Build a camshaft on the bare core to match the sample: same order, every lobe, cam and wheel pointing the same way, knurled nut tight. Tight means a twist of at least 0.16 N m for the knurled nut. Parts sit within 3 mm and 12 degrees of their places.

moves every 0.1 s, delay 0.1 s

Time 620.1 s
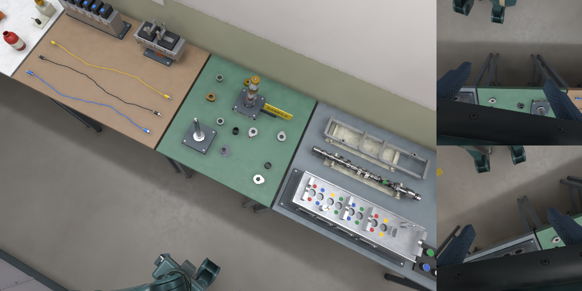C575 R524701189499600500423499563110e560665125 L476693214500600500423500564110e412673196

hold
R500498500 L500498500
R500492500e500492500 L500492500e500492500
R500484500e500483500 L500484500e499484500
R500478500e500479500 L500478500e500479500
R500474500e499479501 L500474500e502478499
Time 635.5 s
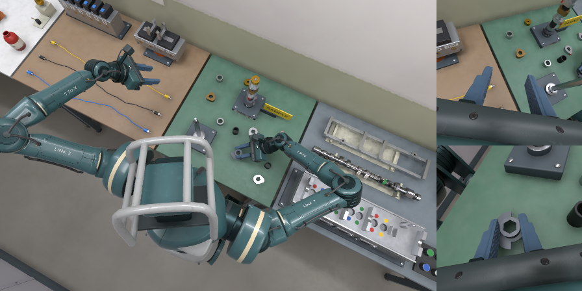C575 R520782317421561497496500600029e597705268 L442720376562571533546500411051e366660300

R500511500
R500510500
hold
hold
hold
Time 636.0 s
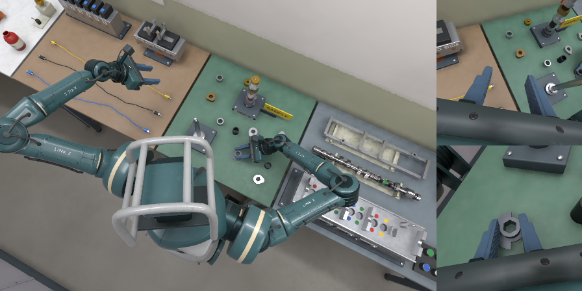C575 R520786317421561497496500600029e597708269 L442720376562571533546500411051e366660300

R500503500500500499517
hold
hold
hold
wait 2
R502493499
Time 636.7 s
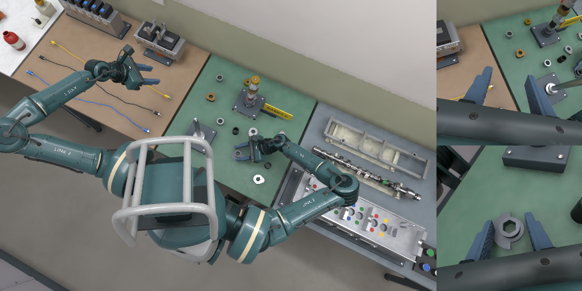C575 R520786317421562497496500600046e597708269 L442720376562571533546500411051e366660300

R504477499
R505469500501498500500
R505473500500492500500
R502488500500487500500
R498505500500484500500
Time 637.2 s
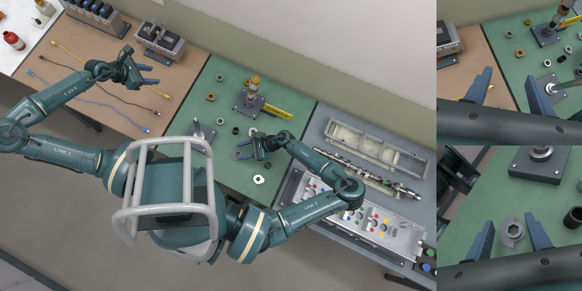C575 R522775317422562491488500599046e597702268 L442720376562571533546500411051e366660300

R497516499500484500500
R497516499500487500500
R498511499500491500500
R499505500
R500502500500499500500
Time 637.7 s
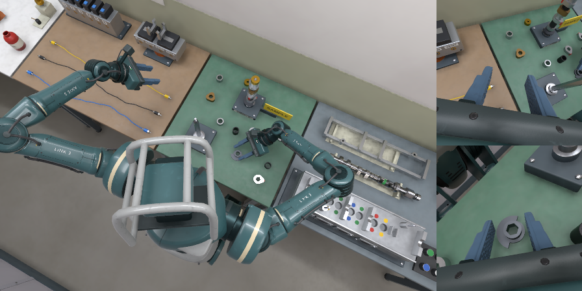C575 R521781317426562473465500594046e592707277 L442720376562571533546500411051e366660299

hold
R500500500
R500502500
R499507500
R499510500
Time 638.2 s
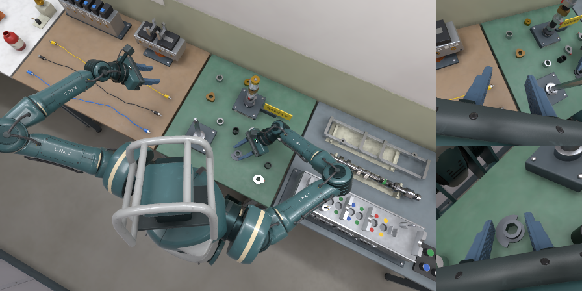C575 R521782317426562473465500594046e592708277 L442720376562571533546500411051e366660300

R499510500
R499507500
hold
hold
R500500500500500500477
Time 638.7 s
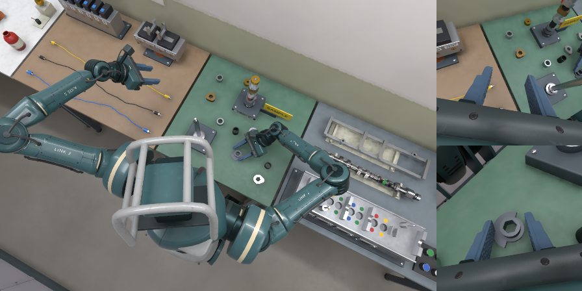C575 R520786317426562473465500594046e592710278 L442720376562571533546500411051e366660300

hold
hold
hold
hold
hold
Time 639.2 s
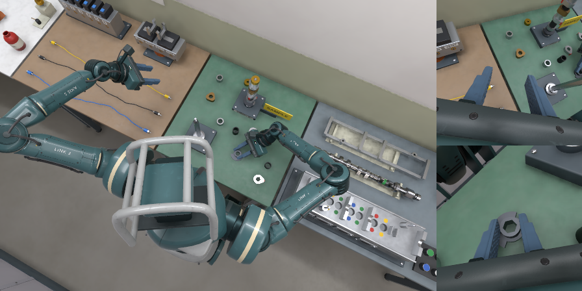C575 R520786317426562473465500594029e592710278 L442720376562571533546500411051e366660300

R500498500500501500500
R501486500500503500500e503488495
R503471501500506500500e506479489
R501460503500510500500
R497453504500515500500
R492449504500516500500
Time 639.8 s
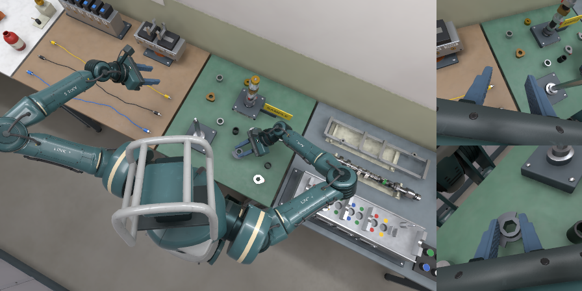C575 R520772318424562482477500597029e596699269 L442720376562571533546500411051e366659300

R488451504499516501500e504471478
R485452505500516501500e500471482
R482453506500516500500e498470483
R479454506500516500500e494469487
R477456507500516501500e491468490
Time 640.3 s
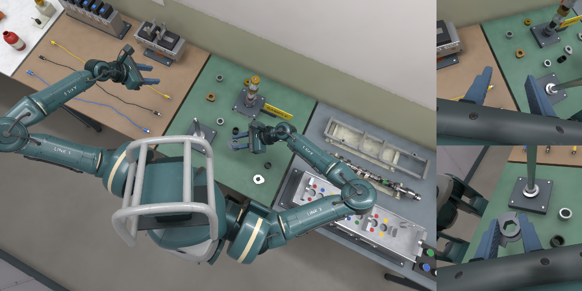C575 R513745321422562507508500600029e595682259 L442720376562571533546500411051e366659300

R474459509500517501500
R472464511500517500500
R471472513500517500500
R471480515500517501500
R475490514500514501500
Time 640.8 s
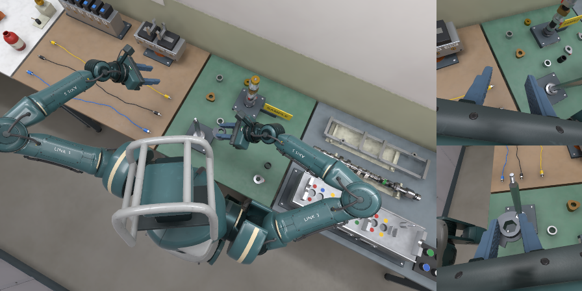C575 R497726327428562531539500592029e583662260 L442720376562571533546500411051e366659300

R480497511500510500500
R489500506501506500500
hold
R501499500
hold
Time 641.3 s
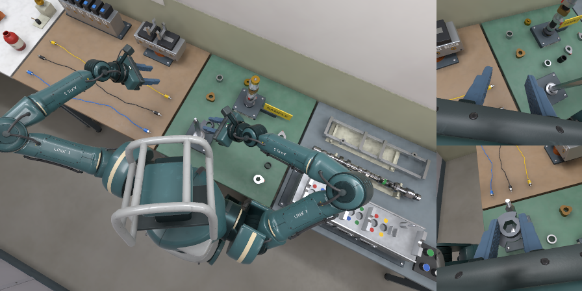C575 R490724331432561541551499586029e576655263 L442720376562571533546500411051e366659300

R498500501
R489499506
R479498512
R473499516
R473500516
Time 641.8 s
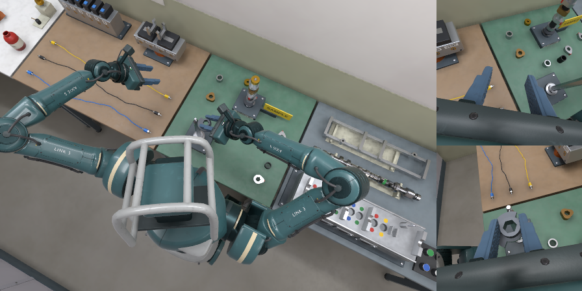C575 R484724335432562541551499586029e569653270 L442720376562571533546500411051e366659300

R482507511
R492514505
R498516501
R500516500
R500516500499499500500
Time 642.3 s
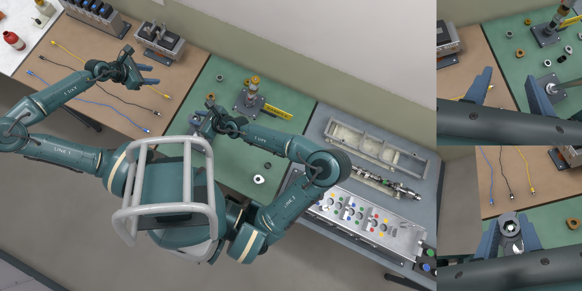C575 R478729339432561541551499586029e564655278 L442720376562571533546500411051e366659300

R500517500
R501522500500500500500
R501529500
R500534500
R500535500
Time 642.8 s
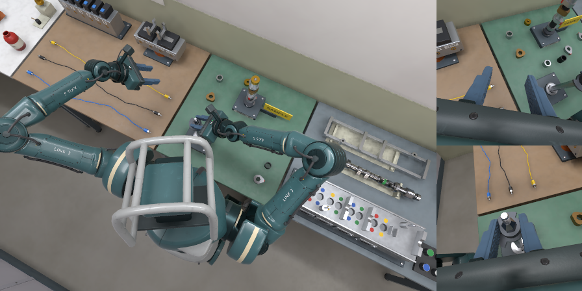C575 R477742339432561540551500586029e565663286 L442720376562571533546500411051e366659300

R500535500
R500535500
R500535501
R500535501
R501532501
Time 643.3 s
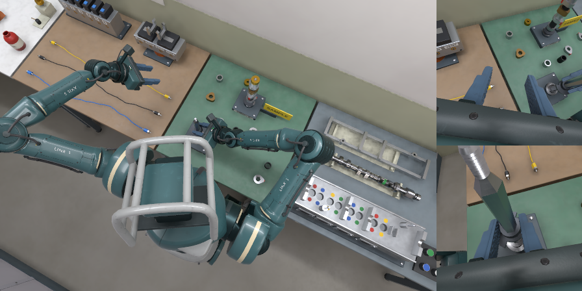C575 R477762339432562540551500586029e564677296 L442720376562571533546500411051e366659300

R500528500
R500521501
R500514501
R500506501
hold
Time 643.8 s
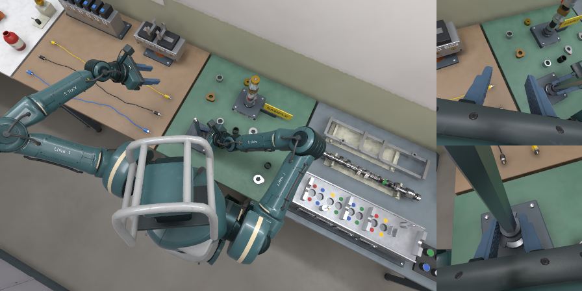C575 R477774339432562540551500586029e564686300 L442720376562571533546500411051e366659300

hold
R500501501500500500516
hold
R500501500
hold
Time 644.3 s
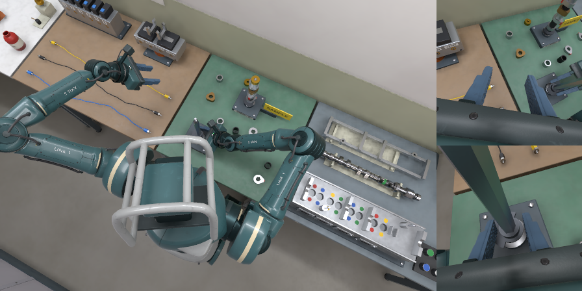C575 R478774339432562540551500586045e564686300 L442720376562571533546500411051e366659300

R500500499
hold
R506496497
R517488490
R525482487500503501500
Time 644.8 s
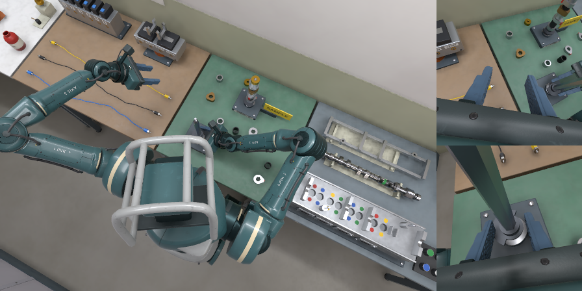C575 R481772337432562540551500586045e568684297 L442720376562571533546500411051e366659300

R526481488501508501500e520483477
R520484494501513501503e508482484
R514486501502516502500e498483492
R510488506502518503500e492487499
R509490509503518503500e489490503
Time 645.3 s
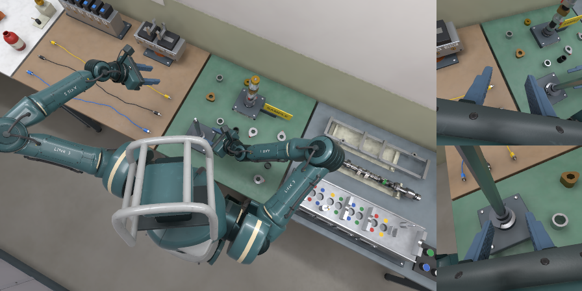C575 R491763335442558557570500571048e571675290 L442720376562571533546500411051e366659300

R509491510503518503500e489493504
R510492510503518502500
R511492511503518502503
R512494511503518502500
R515496510503518501500
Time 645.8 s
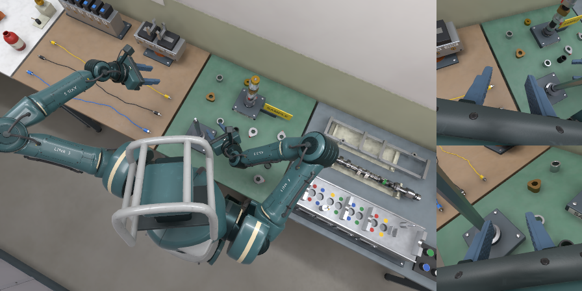C575 R497759340463552577590500543051e566673293 L442720376562571533546500411051e366659300

R517497510502519500500
R518499509501519500500
R521501508501518500500
R524504507501518500500
R526506506500519500500
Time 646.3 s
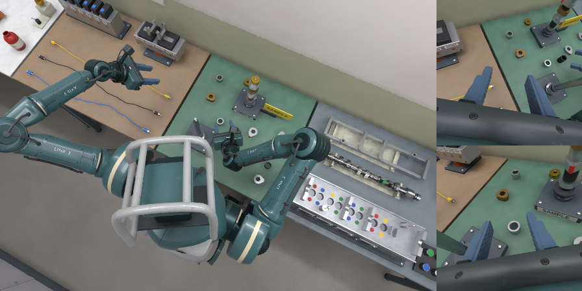C575 R508759345492550586600500509051e562674296 L442720376562571533546500411051e366659300

R528508504498519500503
R530511503497518500500
R532514501497518501500
R532516499497518501500e511518502
R531517498496518501500e521528499
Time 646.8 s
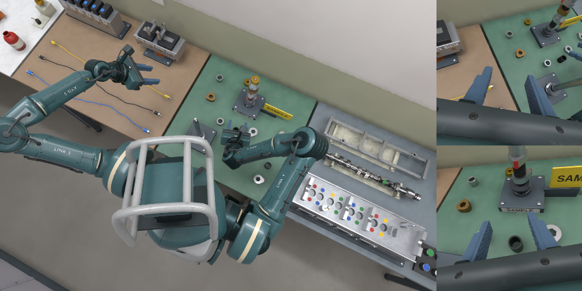C575 R525766346521554581597500475054e564681298 L442720376562571533546500411051e366659300

R529519498496518501500e523533498
R527520497496518502500e513528500
R522520497497518502500
R518519498498518501500
R513518498498518501500
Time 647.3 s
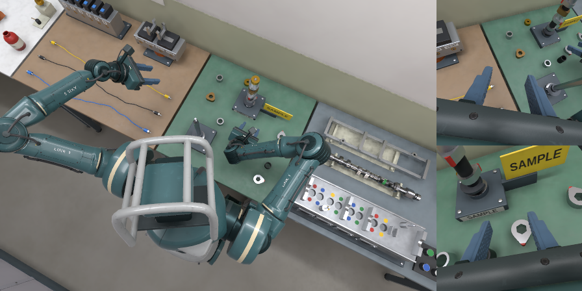C575 R538776344545560566582500443054e570695299 L442720376562571533546500411051e366659300

R508514499499516501500
R504510500499512501500
R502506500500507500500
R501502500500503500500
hold
